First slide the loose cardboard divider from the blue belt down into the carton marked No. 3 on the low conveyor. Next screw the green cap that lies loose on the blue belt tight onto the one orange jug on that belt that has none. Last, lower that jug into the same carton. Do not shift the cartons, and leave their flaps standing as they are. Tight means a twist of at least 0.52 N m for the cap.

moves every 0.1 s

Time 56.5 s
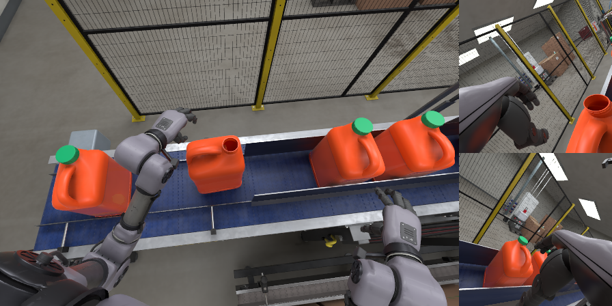C565 R601645271518590539539457582096t515488623i526605624m505606625r484606622l460602603e555652168 L465645336518591538461542418046t515484624i523423625m505422625r486422621l465422610e422653235 E526566

B484555529
B485552527
B487548525
B487546524
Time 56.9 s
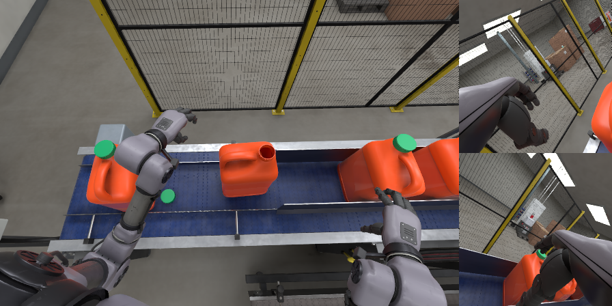C565 R601645271518590539539457582096t515488623i526605624m505606625r484606622l460602603e554652168 L465645336518591538461542418046t515484624i523423625m505422625r486422621l465422610e422653235 E526566

B488542522
B489538520
B490536518
B491533517
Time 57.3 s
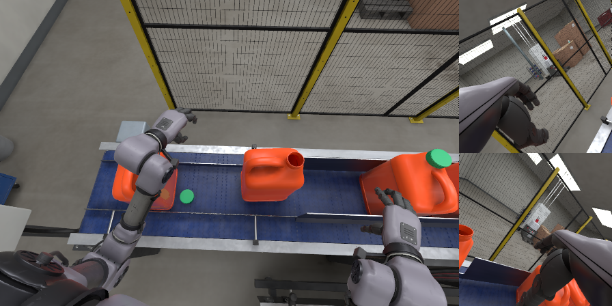C565 R600645271518590539539457582096t515488623i526605624m505606625r484606622l460602603e554652169 L465645337518591538461542418046t515484624i523423625m505422625r486422621l465422610e421653235 E526566

B492528515
B493525513
B494522511
B496518509
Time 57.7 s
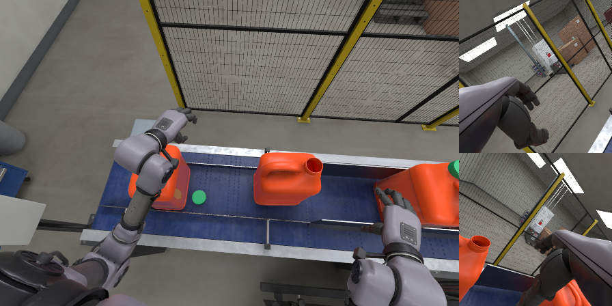C565 R601645271518590539539457582096t515488623i526605624m505606625r484606622l460602603e553652169 L465645337518591538461542418046t515484624i523423625m505422625r486422621l465422610e420653235 E526566

B497514507
B497509505
B498505503
hold
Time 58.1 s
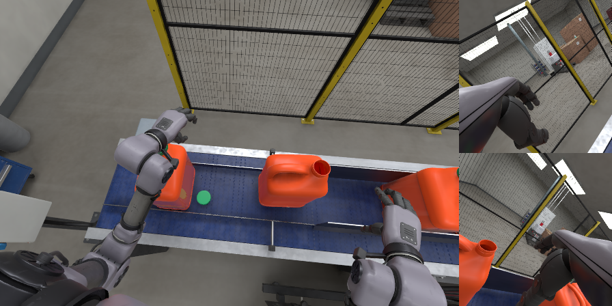C566 R601645271518590539539457582096t515488623i526605624m505606625r484606622l460602603e552652169 L465645336518591538461542418046t515484624i523423625m505422625r486422621l465422610e419653235 E526566

hold
hold
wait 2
Lt500502501i500497501m500499500
Lt499508502i501489502m500494501r501509498l501503500
